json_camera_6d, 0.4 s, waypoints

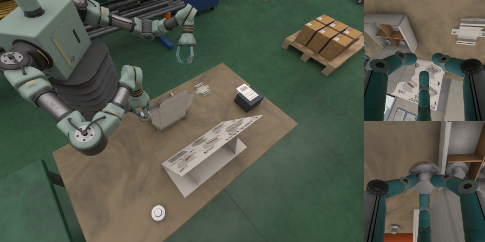R -193 -36 862, 2 58 81, 100 -8 3, 23, tips 0 -20 145, 17 10 145, -16 9 145. L 25 -332 976, -4 92 39, 47 -33 82, 28, tips 0 22 146, 19 -11 146, -19 -11 147. Base. Camera 846, 4 -52 -85
{"right": {"position": [-0.193, -0.036, 0.862], "rotation": [-0.082, -0.808, 0.583, 0.997, -0.076, 0.035], "gripper": 0.023, "thumb": [0.000, -0.020, 0.145], "index": [0.017, 0.010, 0.145], "middle": [-0.016, 0.009, 0.145]}, "left": {"position": [0.025, -0.332, 0.976], "rotation": [-0.880, -0.214, 0.423, 0.473, -0.326, 0.818], "gripper": 0.028, "thumb": [0.000, 0.022, 0.146], "index": [0.019, -0.011, 0.146], "middle": [-0.019, -0.011, 0.147]}, "base": [0.000, 0.000, 0.000]}

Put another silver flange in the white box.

{"right": {"position": [-0.143, -0.101, 0.926], "rotation": [-0.102, -0.812, 0.575, 0.995, -0.093, 0.046], "gripper": 0.008, "thumb": [0.000, 0.001, 0.134], "index": [-0.008, -0.006, 0.128], "middle": [0.009, -0.007, 0.128]}, "left": {"position": [0.026, -0.333, 0.976], "rotation": [-0.880, -0.213, 0.424, 0.473, -0.325, 0.819], "gripper": 0.028, "thumb": [0.000, 0.022, 0.146], "index": [0.019, -0.011, 0.146], "middle": [-0.019, -0.011, 0.147]}, "base": [0.000, 0.000, 0.000]}
